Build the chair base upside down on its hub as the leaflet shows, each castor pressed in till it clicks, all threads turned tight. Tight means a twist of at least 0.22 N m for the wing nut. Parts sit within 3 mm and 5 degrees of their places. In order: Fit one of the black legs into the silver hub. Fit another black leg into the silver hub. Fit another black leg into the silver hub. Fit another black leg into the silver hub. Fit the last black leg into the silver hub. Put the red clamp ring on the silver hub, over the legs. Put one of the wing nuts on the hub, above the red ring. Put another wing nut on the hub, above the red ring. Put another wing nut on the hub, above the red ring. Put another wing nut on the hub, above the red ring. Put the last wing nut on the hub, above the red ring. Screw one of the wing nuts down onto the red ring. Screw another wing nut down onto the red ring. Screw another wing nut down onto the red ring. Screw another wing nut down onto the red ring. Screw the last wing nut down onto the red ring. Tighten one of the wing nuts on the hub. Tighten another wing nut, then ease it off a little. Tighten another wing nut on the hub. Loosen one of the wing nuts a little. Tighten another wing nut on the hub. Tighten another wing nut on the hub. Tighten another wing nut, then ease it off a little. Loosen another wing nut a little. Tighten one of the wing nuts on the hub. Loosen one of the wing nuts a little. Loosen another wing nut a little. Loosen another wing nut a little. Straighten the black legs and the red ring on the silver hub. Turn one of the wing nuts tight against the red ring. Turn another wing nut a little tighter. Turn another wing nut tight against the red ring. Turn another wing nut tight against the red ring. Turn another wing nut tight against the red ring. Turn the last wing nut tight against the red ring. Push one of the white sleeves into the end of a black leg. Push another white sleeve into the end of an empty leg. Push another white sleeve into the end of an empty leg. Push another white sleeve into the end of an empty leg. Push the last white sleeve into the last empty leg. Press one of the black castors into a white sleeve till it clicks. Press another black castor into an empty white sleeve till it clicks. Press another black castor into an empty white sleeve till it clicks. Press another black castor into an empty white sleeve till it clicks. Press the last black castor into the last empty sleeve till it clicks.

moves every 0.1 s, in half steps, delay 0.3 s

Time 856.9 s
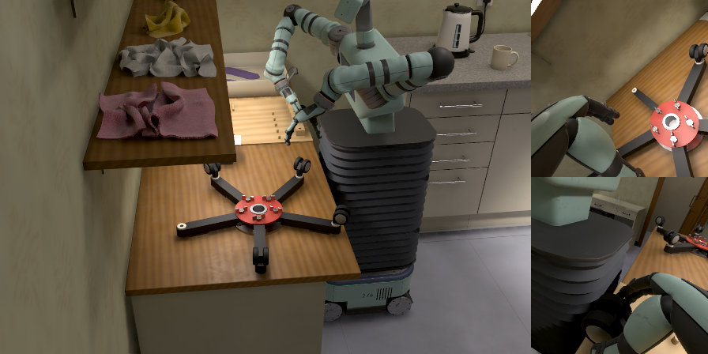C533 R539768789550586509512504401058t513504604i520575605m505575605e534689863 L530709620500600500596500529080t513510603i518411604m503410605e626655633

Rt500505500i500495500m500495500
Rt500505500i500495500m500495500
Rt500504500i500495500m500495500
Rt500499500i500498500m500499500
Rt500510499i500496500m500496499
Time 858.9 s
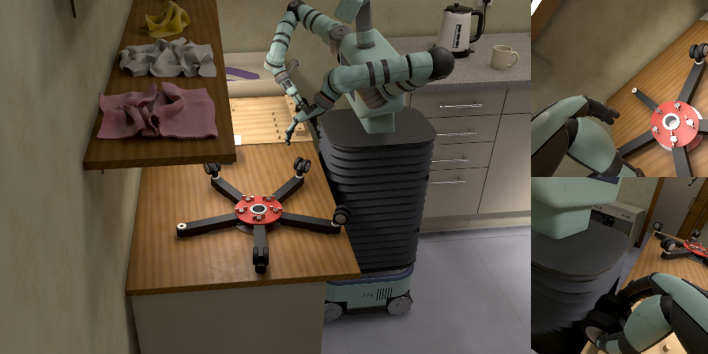C533 R539759789550586509512504401038t513513604i520564605m505564605e537684865 L530709620500600500596500529080t513510603i518411604m503410605e626655633

Re507516507 Le498500497
Re515534514
R503498501e517542518
Re513544513
Re515540514
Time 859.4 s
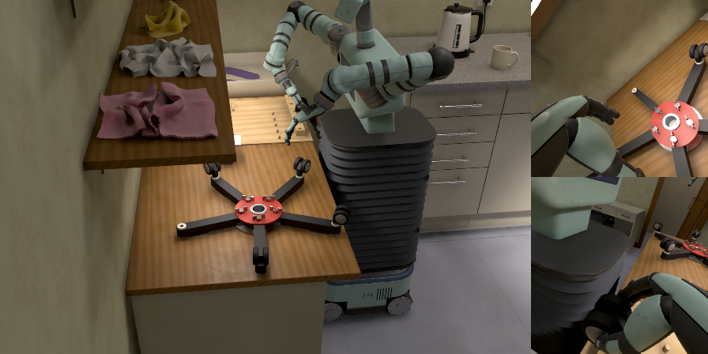C533 R539759789550586509512504401038t513513604i520564605m505564605e538686865 L530709620500600500596500529080t513510603i518411604m503410605e626655633

Re516544513
Re518548512
Re518552509
Re519556506
Re519564504
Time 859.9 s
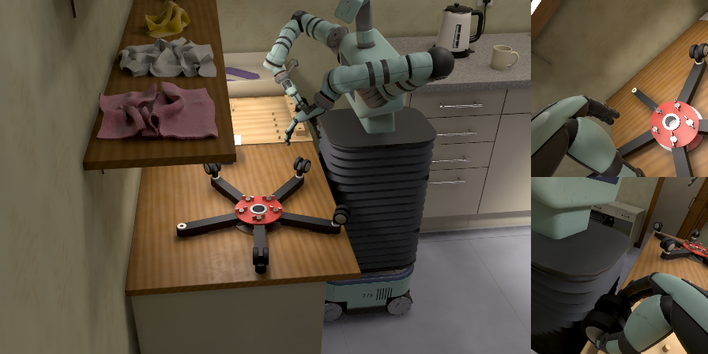C533 R539759789550586510512504401038t513513604i520564605m505564605e542697869 L530709620500600500596500529080t513510603i518411604m503410605e626655633

Re520568501
Re518560498
hold
hold
hold
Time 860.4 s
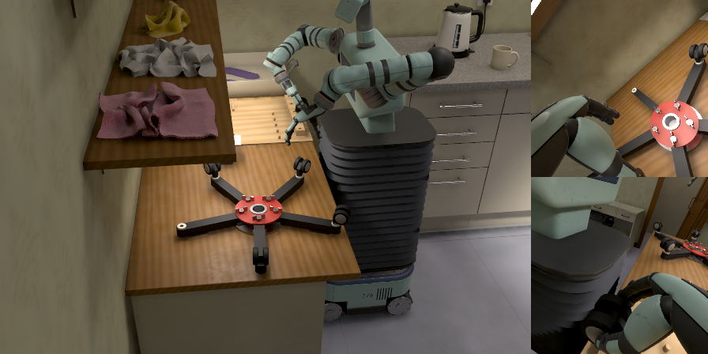C533 R539759789550586509512504401038t513513604i520564605m505564605e547714871 L530709620500600500596500529080t513510603i518411604m503410605e626655633

R503480501
R501460502
R501440502e495472503
R503424501e493462505
R503430501
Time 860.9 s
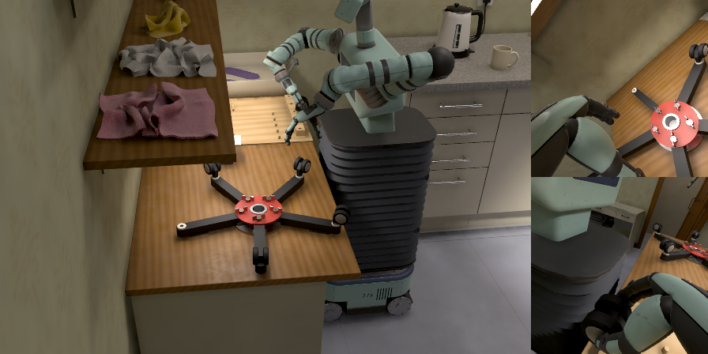C533 R539757789550586509512504401038t513513604i520564605m505564605e548716870 L530709620500600500596500529080t513510603i518411604m503410605e626655633

R502446499t502528492
R502468499
R503488501
hold
hold
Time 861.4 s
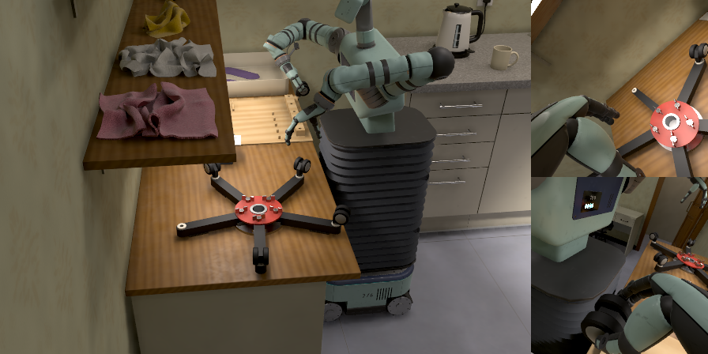C533 R539741789550586510512504401038t513513604i520564605m505564605e547707871 L530709620500600500596500529080t513510603i518411604m503410605e626655633

B500501500
B500506500
B500512500
B500518500
B500525500
B501531500
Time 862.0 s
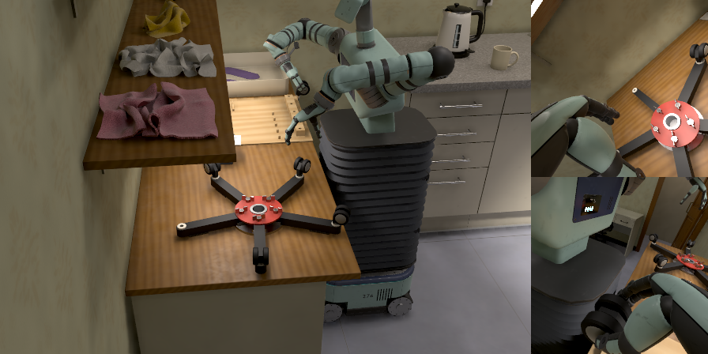C533 R539740788550586509512503401038t513514604i520564605m505564605e547706870 L530708619500600500596500529080t513510603i518411604m503410605e626655632

R502496496 B501537499
B501542499
B500547500
B500551500
B501556499
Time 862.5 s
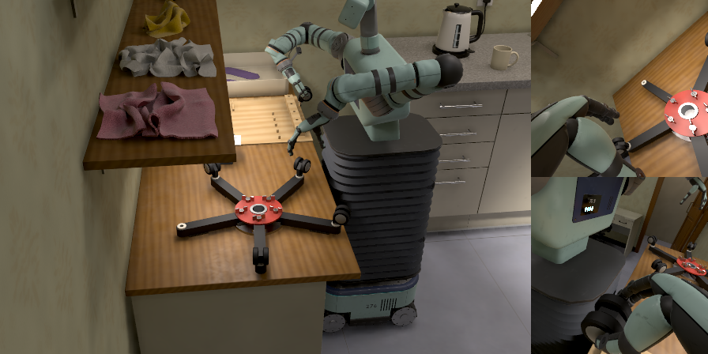C533 R540740773550586509512504401038t513514604i520564605m505564605e548706855 L532709605500600500596500529080t513510603i518411604m503410605e627655617

B501560499
B501563500
B501566500
B501568499
B501569499
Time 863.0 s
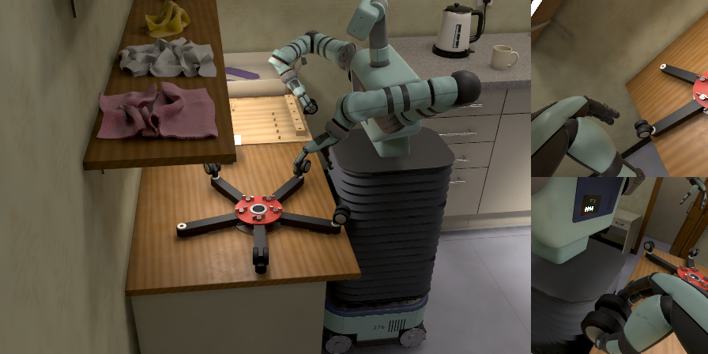C533 R544740741550586509512504401038t513514604i520564605m505564605e552706826 L535709572500600500596500529080t513510603i518411604m503410605e630655587

B501571500
B501571500
B501571499
B501571499
B501569500
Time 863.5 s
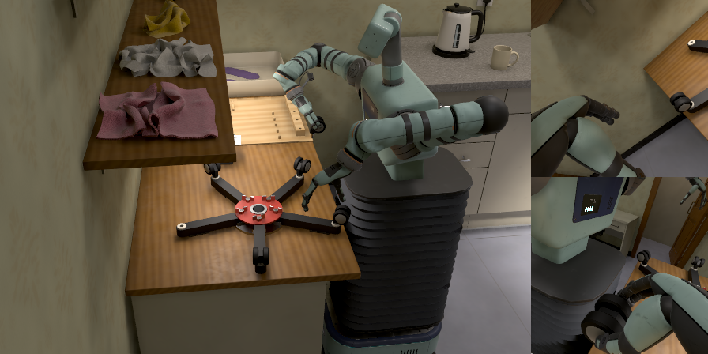C533 R548740702550586509512504401038t513514604i520564605m505564605e556706788 L539709533500600500596500529080t513510603i518411604m503410605e634655549

B501567500
B501565499
B501562499
B500559500
B500555500
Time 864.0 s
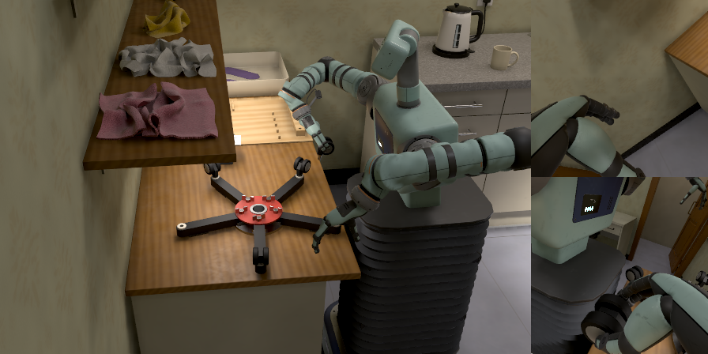C533 R552740663550586509511504401038t513514604i520564605m505564605e560706749 L542709494500600500596500529080t513510603i518411604m503410605e637655511

B501550499
B501546499
B501541500
B501535500
B500529500
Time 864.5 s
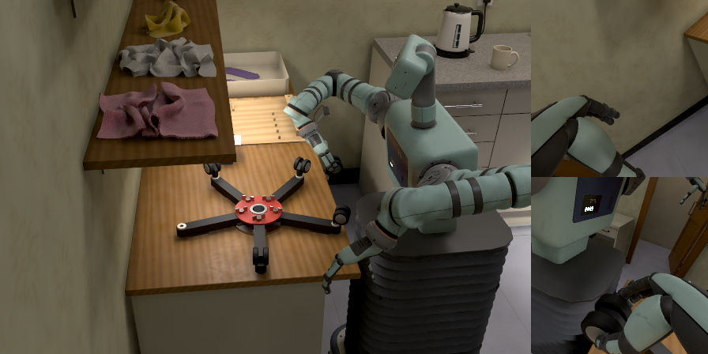C533 R555740632550586509511504401038t513514604i520564605m505564605e563706718 L545709464500600500596500528080t513510603i518411604m503410605e640655479

B500523500
B500517500
B500511500
hold
hold
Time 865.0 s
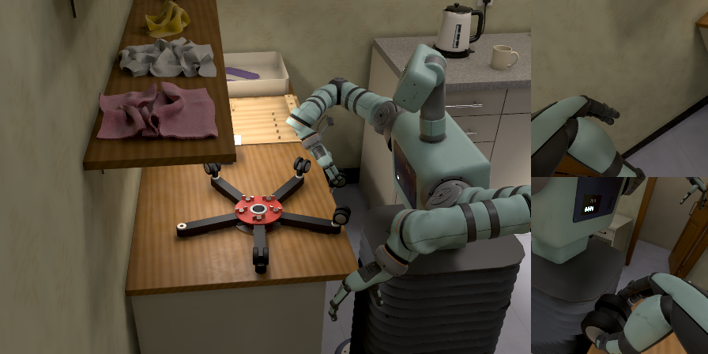C533 R557740616550586509511504401038t513514604i520564605m505564605e565706699 L547709447500600500596500528080t513510603i518411604m503410605e642655460

hold
hold
hold
hold
R480498499500514500500
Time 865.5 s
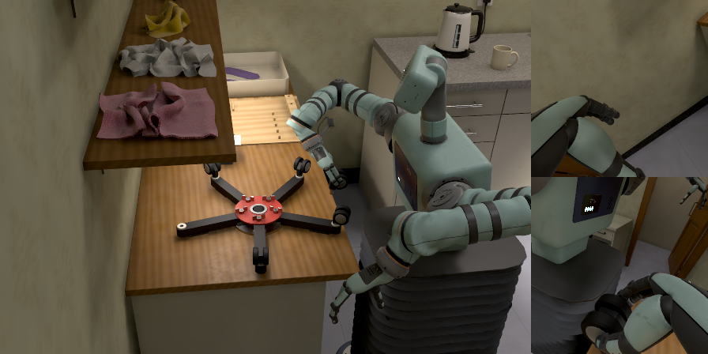C533 R557740615550586509511504401038t513514604i520564605m505564605e566706697 L547709446500600500596500528080t513510603i518411604m503410605e642655457

R456500499500530500500
R438502499499544498500
R423504497499554498500
R411504498500562500500
R406504497498568501500
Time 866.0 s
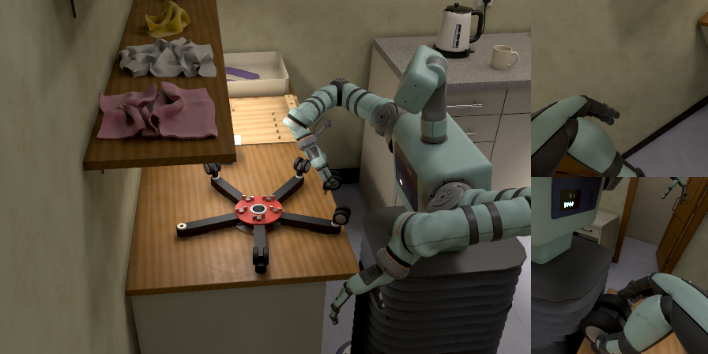C533 R550740614552586501496504400038t513514604i520564605m505564605e566706697 L547709445500600500596500528080t513510603i518411604m503410605e642655457

R405504495498570501500
R405504495498570501500
R406504497498568501500
R405502495499568503500
R406502494498570504500
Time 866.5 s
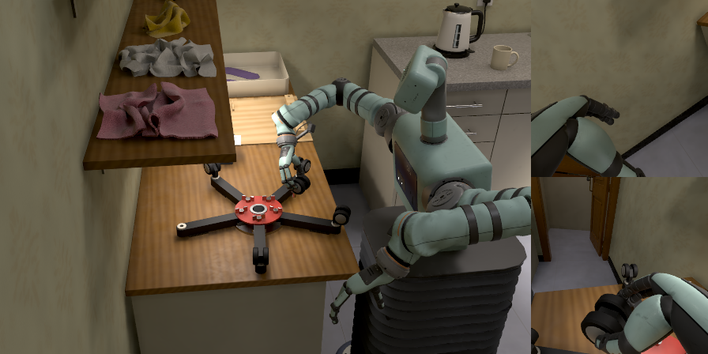C533 R524742612544585470439504421038t513514604i520564605m505564605e568706698 L547709446500600500596500528080t513510603i518411604m503410605e642655457

R408504493498570504500
R408504493499570503500
R407502491498570504500e455536466
R407500491498570504500e448548456
R407502491498570504500e441544446
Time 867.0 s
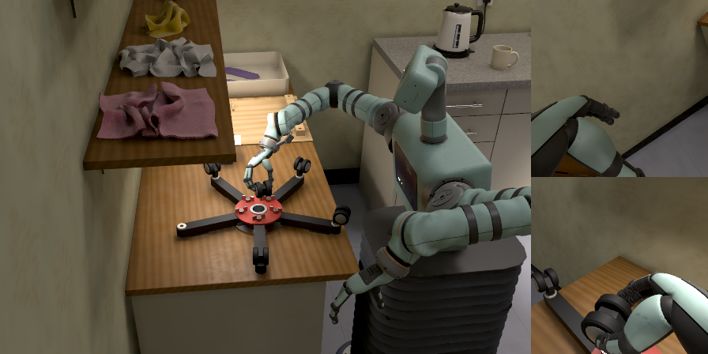C533 R497745609517584449403504474038t513514604i520564605m505564605e562706695 L547709446500600500596500528080t513510603i518411604m503410605e642655458

R406502490499570506500e436542432
R407500488501570504500
R407502488501570504500
R406504487499572506500
R408508486499570506500
